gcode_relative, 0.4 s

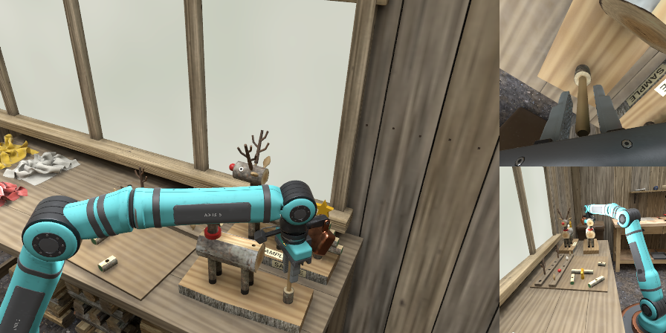R 573 -634 137, 0 0 -100, 56 83 0, 28. Base. Camera -168 -979 930, 73 47 -50, 55 -84 1

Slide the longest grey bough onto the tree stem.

G91 G1 X-0.4 Y-0.4 Z44.6
